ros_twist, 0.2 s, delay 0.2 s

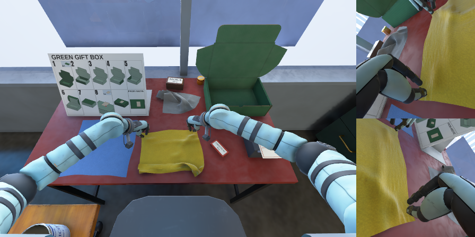R 477 -67 827, 0 0 -100, 62 78 0, 0, tips 10 33 103, 16 47 107, 5 37 59. L 453 155 827, 0 0 -100, -74 67 -1, 1, tips 12 -29 104, 14 -49 106, 5 -37 60. Base. Head 0 52. Camera 87 0 1464, 58 0 -81, 0 -100 0

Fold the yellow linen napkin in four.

right_twist: {linear: {x: 0.005, y: -0.007, z: -0.006}, angular: {x: 0.00, y: 0.00, z: 0.00}}
right_gripper: {position: 0.017}
right_thumb: {thumb_x: 0.000, thumb_y: 0.000, thumb_z: 0.000}
right_index: {index_x: -0.008, index_y: -0.008, index_z: -0.003}
right_middle: {middle_x: 0.000, middle_y: 0.000, middle_z: 0.000}
left_twist: {linear: {x: 0.010, y: 0.002, z: -0.003}, angular: {x: -0.01, y: 0.00, z: 0.08}}
left_gripper: {position: 0.018}
left_thumb: {thumb_x: 0.000, thumb_y: 0.000, thumb_z: 0.000}
left_index: {index_x: 0.000, index_y: 0.000, index_z: 0.000}
left_middle: {middle_x: 0.000, middle_y: 0.000, middle_z: 0.000}
cmd_vel: {linear: {x: 0.000, y: 0.000}, angular: {z: 0.00}}
head: {pan: 0.00, tilt: 0.00}
